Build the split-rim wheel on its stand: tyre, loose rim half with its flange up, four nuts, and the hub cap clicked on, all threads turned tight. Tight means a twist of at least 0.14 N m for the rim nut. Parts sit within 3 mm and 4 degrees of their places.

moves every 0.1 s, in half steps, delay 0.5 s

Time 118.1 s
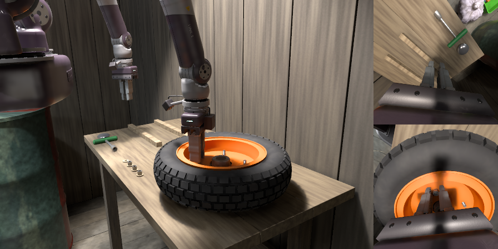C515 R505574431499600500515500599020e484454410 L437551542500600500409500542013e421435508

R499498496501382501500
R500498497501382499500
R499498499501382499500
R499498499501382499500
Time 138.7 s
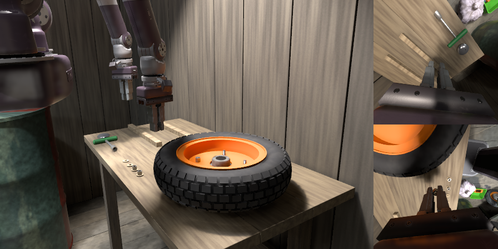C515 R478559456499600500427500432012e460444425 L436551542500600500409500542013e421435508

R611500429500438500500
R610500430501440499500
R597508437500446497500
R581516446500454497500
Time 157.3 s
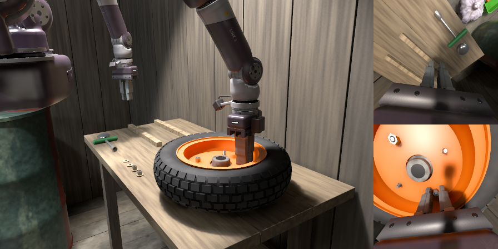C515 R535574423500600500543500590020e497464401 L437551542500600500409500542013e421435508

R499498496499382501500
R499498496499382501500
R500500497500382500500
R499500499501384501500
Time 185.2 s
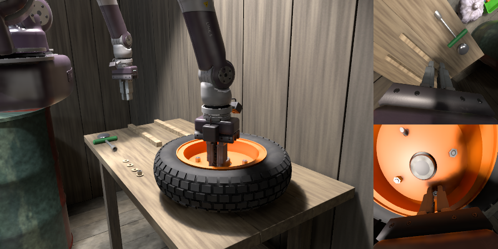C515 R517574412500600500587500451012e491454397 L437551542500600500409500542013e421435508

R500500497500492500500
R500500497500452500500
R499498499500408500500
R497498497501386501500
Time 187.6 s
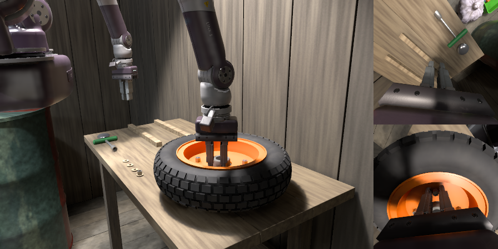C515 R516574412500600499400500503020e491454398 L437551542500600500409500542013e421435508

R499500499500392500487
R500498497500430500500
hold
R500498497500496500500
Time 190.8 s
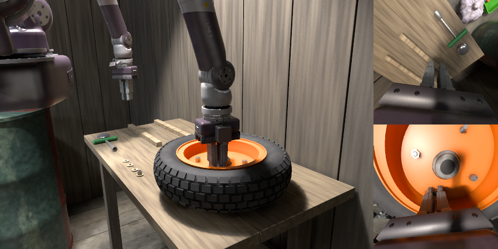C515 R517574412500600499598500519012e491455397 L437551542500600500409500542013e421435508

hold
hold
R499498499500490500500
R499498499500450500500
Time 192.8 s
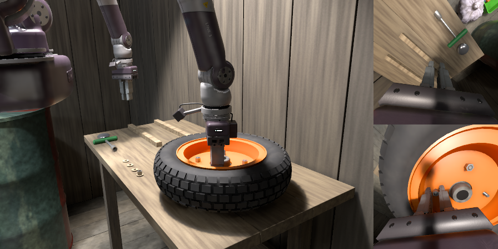C515 R516574412500600500479500598020e491455397 L437551542500600500409500542013e421435508

R499500499500382500500
R499500499500382500500
R499498499501382501500
R499498499500382503500
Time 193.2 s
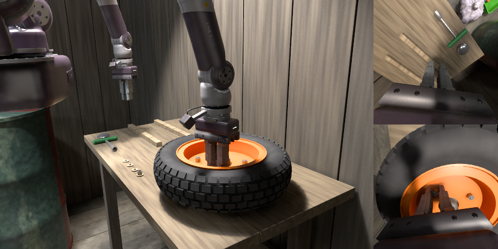C515 R516574412500600499417500556020e491454398 L437551542500600500409500542013e421435508

R499498496500384500500
R500498497500382500500
R499498499500390500500
R499500499500432500500
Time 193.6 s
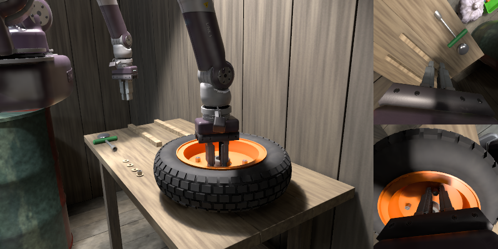C515 R516574412500600499404500474020e492454398 L437551542500600500409500542013e421435508

R497500497500474500500
hold
R500498497
R500498497501502501487
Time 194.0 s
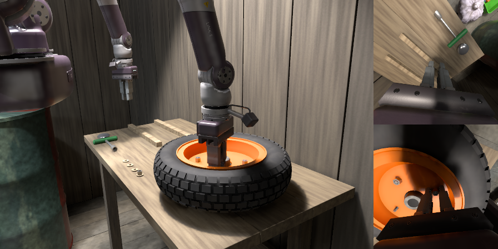C515 R517574412500600499468499405020e492454398 L437551542500600500409500542013e421435508

hold
hold
hold
R499498499500508500495
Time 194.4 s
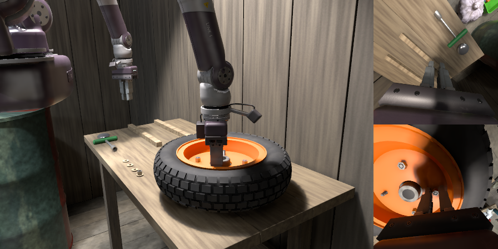C515 R516574412500600499489499401020e492454398 L437551542500600500409500542013e421435508

R499498499499548499500
R499498499499592499500
R499498499500614497500
R499498499501618499500
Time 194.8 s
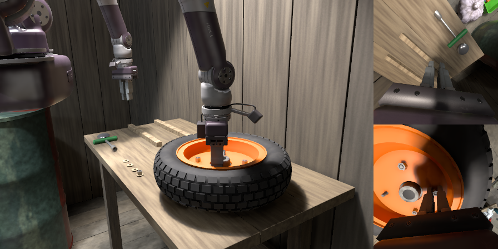C515 R516574412500600499488499401012e492454398 L437551542500600500409500542013e421435508

R497498497500620500500
R497498497500620500500
R497498497499620499500
R497498497499618499500
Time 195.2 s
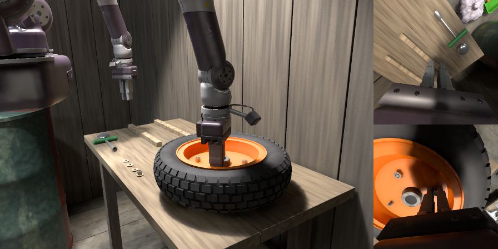C515 R516574412500600499446499416012e492454398 L437551542500600500409500542013e421435508

R497498497500618500500
R497498497501618499500
R497498497500618497500
R497498497500620500500
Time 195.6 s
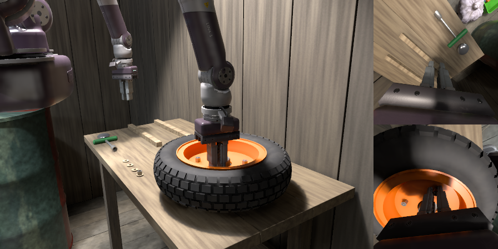C515 R517574412500600500402500478012e492454398 L437551542500600500409500542013e421435508

R497498497500620500500
R497498497500618500500
R497498497499618499500
R497498497499618499500
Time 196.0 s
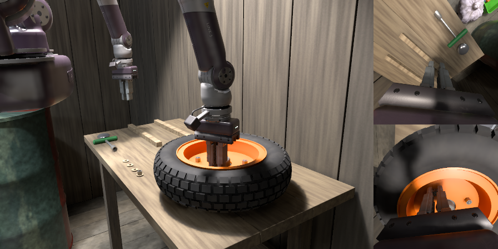C515 R517574412500600500421500561012e492454398 L437551542500600500409500542013e421435508

R497498497499618499500
R497498497500620497500
R497498497500620497500
R497498497500620500500
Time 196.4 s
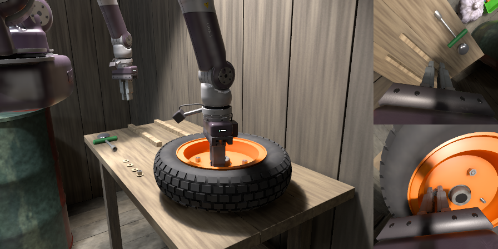C515 R517574412500600500508500600012e491455398 L437551542500600500409500542013e421435508

R497498497500618500500
R499498499500612500500
R499498499499576499500
R499498499499540499510
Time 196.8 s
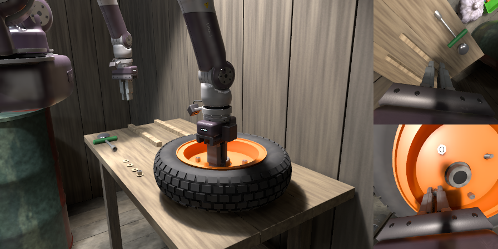C515 R517575412500600499582500557012e491455398 L437551542500600500409500542013e421435508

R499498499500514500508
hold
R499498499501500499500
R500498497501492499500
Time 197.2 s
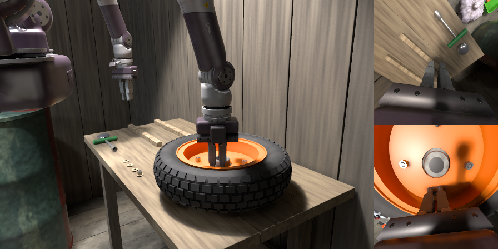C515 R517575412499600500599500485012e491455397 L437551542500600500409500542013e421435508

R500498497500454500500
R499500499500412500500
R499500499500390500500
R497498497501388501500
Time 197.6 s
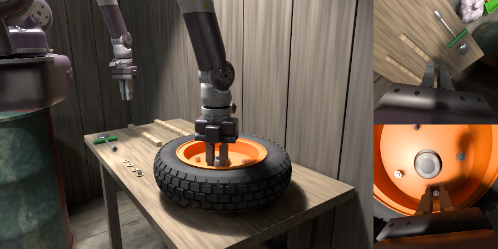C515 R516574412499600499595500468020e491455398 L436551542500600500409500542013e421435508

R499498499500388503500
R500498497500386500500
R500498497500386500500
R497498497501388501500
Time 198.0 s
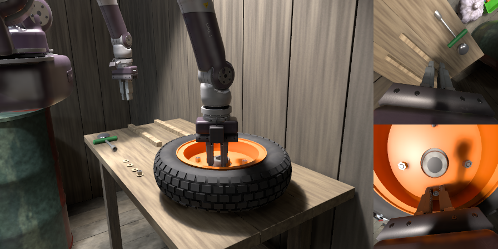C515 R516575412500600499600500500020e491455398 L437551542500600500409500542013e421435508

R499500499500386503500
R500500497499388501500
R499498499500386500500
R499498499501388501500
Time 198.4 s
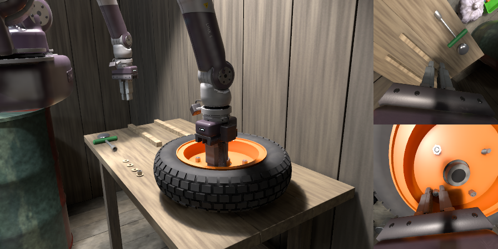C515 R516575412500600499559500581020e491454398 L437551542500600500409500542013e421435508

R499498499501386501500
R499500496500388500500
R500498497500386500500
R499498499499386501500
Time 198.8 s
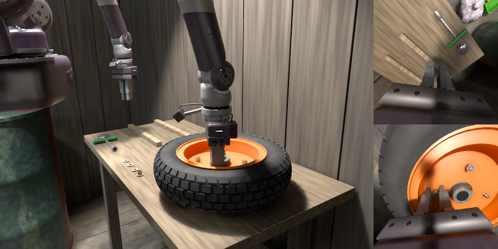C515 R516575412500600499479501598020e492455398 L437551542500600500409500542013e421435508

R499498499500386500500
R499498499501388501500
R500498497501388501500
R499500496500394500487
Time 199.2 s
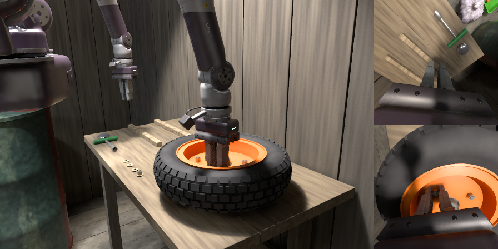C515 R516575412500600499413500550020e492454398 L437551542500600500409500542013e421435508

R497500497500434500500
R497498497500476500500
R497498497500496500500
R497498497500508500495
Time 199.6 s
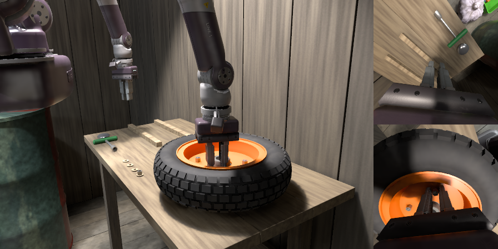C515 R516574412500600500405500469020e492454398 L437551542500600500409500542013e421435508

R497498497500548500500
R497498497500592500500
R499498499500612500500
R499498499499616499500
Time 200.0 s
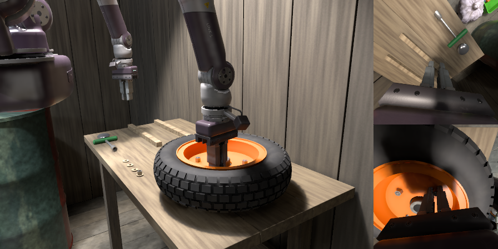C515 R517575412500600500425500434012e492454398 L437551542500600500409500542013e421435508

R499498499499616499500
R499498499501616499500
R499498499501616499500
R499498499500616497500
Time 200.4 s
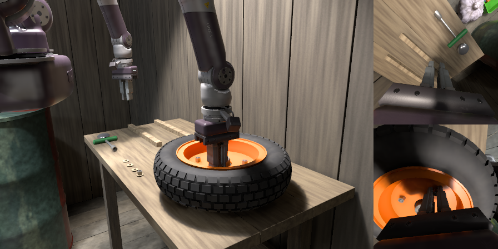C515 R517575412500600500404500473012e492454398 L437551542500600500409500542013e421435508

R499498499499616499500
R499498499500616500500
R499498499501616499500
R499498499500616497500
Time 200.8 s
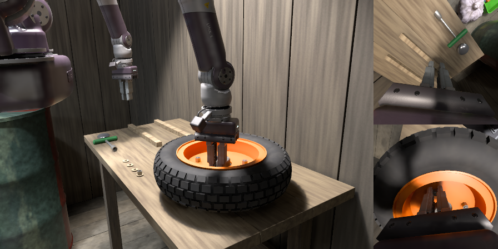C515 R517575412500600499417500555012e492455398 L437551542500600500409500542013e421435508

R499498499500616497500
R499498499499614499500
R497498497500616500500
R497498497501616499500
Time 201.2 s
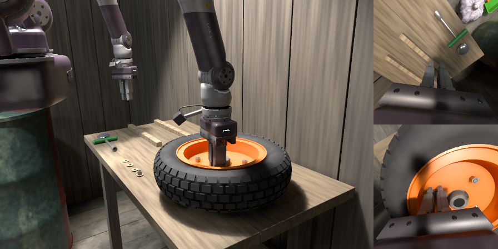C515 R516575412500600499477501597012e492455398 L437551542500600500409500542013e421435508

R497498497500616497500
R497498497499616499500
R497498497500614500500
R497498497500610500500
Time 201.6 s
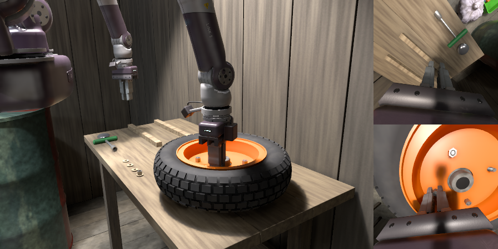C515 R516575412500600499558501581012e492455398 L437551542500600500409500542013e421435508

R497498497499578499500
R497498497499540499500
R499498499500516500500
hold
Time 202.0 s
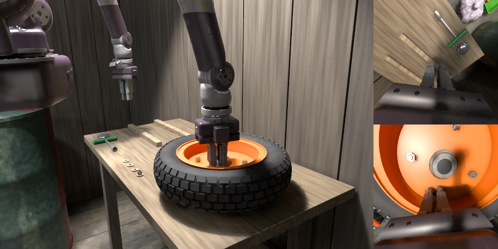C515 R517575412500600499600500508012e491455398 L437552542500600500409500542013e421435508

hold
R499498499501502499510
hold
hold
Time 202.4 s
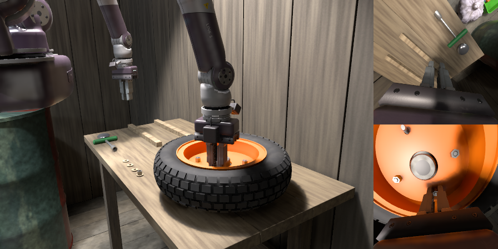C515 R517575412500600499588499453013e491455398 L437551542500600500409500542013e421435508

R499498499500500500500
hold
hold
R500496497500498500500
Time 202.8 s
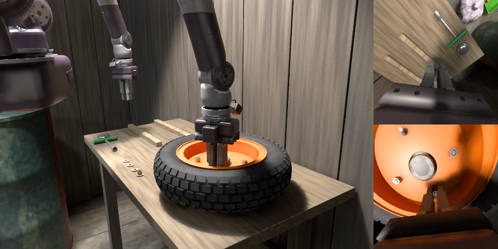C515 R516575412500600499587500452023e491455398 L437551542500600500409500542013e421435508

R500484497500492500500
R499470499500480500500
R499450499500452500500
R496436501501424501503
R481438512501400501500
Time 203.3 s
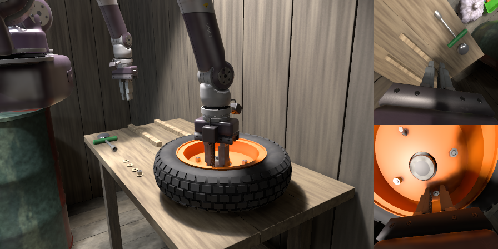C515 R516574412500600499588500452023e491455398 L437551542500600500409500542013e421435508

R463450525500386500500
R440470544500382500500
R421486558500382503500
R410494568500380503500
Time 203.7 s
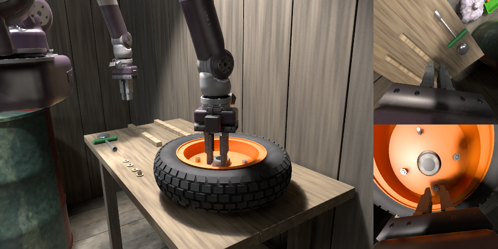C515 R516565412500600500599500484024e489446396 L437551542500600500409500542013e421435508

R409498569501380501503
R406500569501380501500
R405500568501382501500
R408504568501382501500
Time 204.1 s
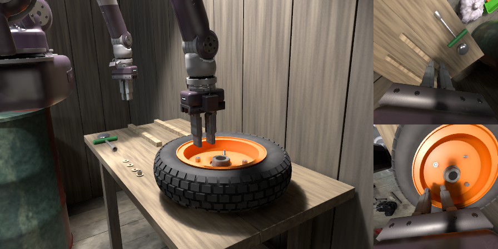C515 R504558421501600500577499564026e480439402 L436551542500600500409500542013e421435508

R410510568501380501500
R421532558500380503500
R431554549500382503500
R443578538501384501500
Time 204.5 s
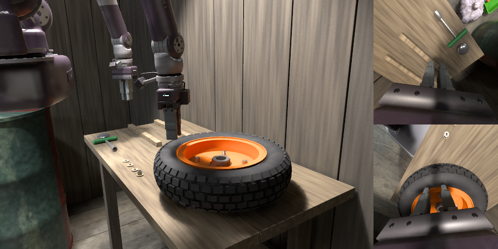C515 R485558436501600500499500600029e467438412 L437551542500600500409500542013e421435508

R455590530503392503500
R466588520501416501500e485584528 Le501502501
R477574513503444500500
R487550504503470500500
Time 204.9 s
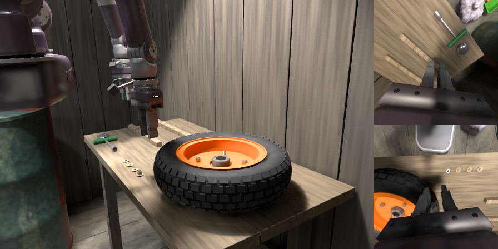C515 R469562447500600500429500570029e459441420 L436551542500600500409500542013e422435508

R494528500
R499512499
R499506499
R499502499500500500500
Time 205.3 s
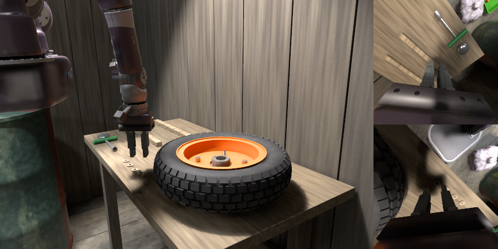C515 R461580453500600500400500508029e454457429 L437552542500600500409500542013e422435508

hold
hold
R501504499
R501512499
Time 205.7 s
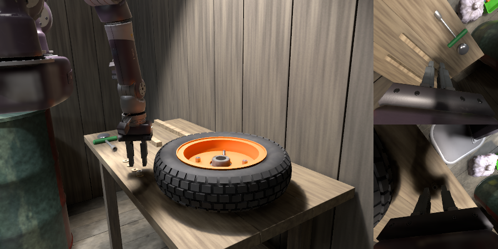C515 R460586454499600501400499500029e453464431 L437551542500600500409500542013e422435508

R500522497500498500500
R500526497
R500524497
R500518497
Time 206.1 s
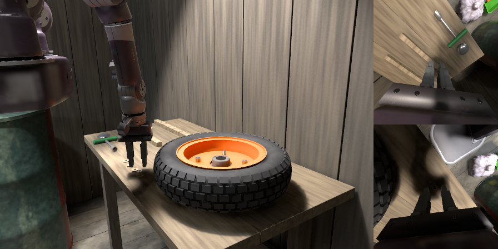C515 R460587454499600500400499500029e453465431 L436551542500600500409500542013e422435508

hold
hold
R499498499501500499478
hold
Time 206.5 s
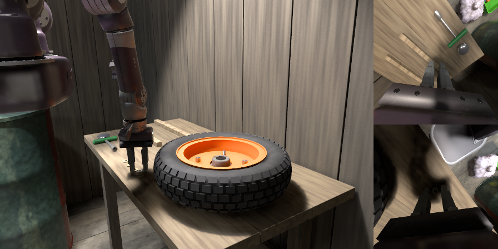C515 R460592454499600500400499499029e454470432 L437551542500600500409500542013e422435508

hold
hold
hold
hold
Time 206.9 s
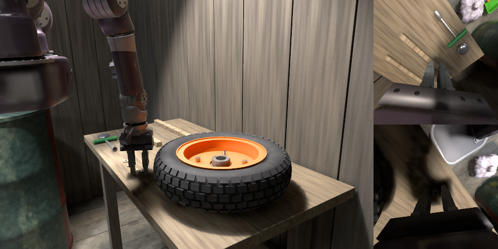C515 R460593454499600500400499499028e454471432 L437551542500600500409500542013e422435508

R500488497
R500476497500498500500
R506452497500488500500
R514430495499474501500
R526408493499450501500
R540396491500430500500
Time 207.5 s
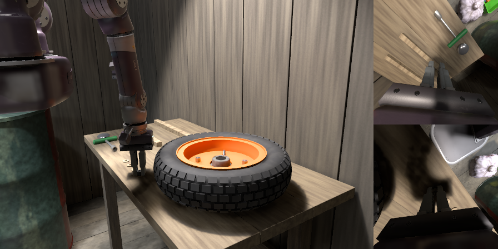C515 R460593454500600501400500499012e454470432 L437552542500600500409500542013e422435508

R553396487500418500500
R564406485497414500500
R582432480497410500500
R600460477499410499500
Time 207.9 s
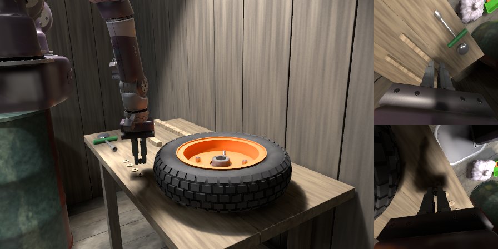C515 R463579454499600501402500478012e455458428 L436552542500600500409500542013e422435508

R616482473500410500500
R626494472500410500500
R626500469499410499500
R623500469500410497500
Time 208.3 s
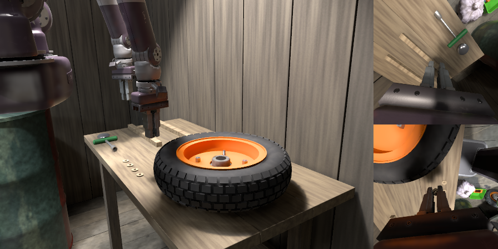C515 R475561451499600501428500431012e459445422 L436551542500600500409500542013e422435508

R612506471500420497500
R593518475500434497500
R563532483501454499500
R532542490501476499500
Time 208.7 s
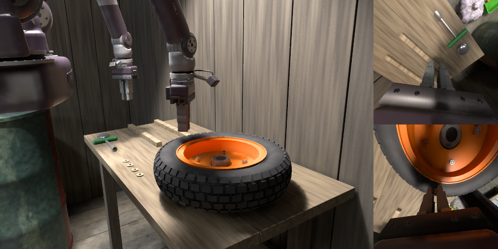C515 R503558446498600500494499400012e476446414 L437551542500600500409500542013e421435508

R512536495500490497500
R503524497
R500512497
R499506496
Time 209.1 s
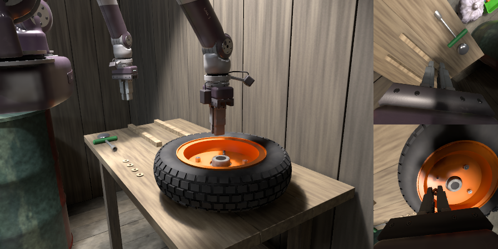C515 R522562442499600499541500409012e486455411 L437551542500600500409500542013e421435508

hold
hold
R499498499
hold
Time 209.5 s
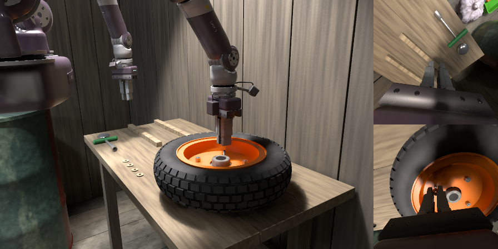C515 R524568442500600499545499411012e488460411 L436551542500600500409500542013e421435508

hold
R499504499
R497510497
R497516497
R497516497
R499514499
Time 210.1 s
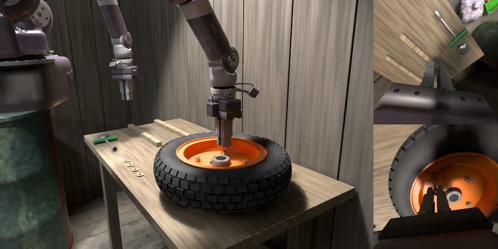C515 R524568442500600499545499411012e488461411 L437551542500600500409500542013e421435508

R499510499
hold
hold
hold
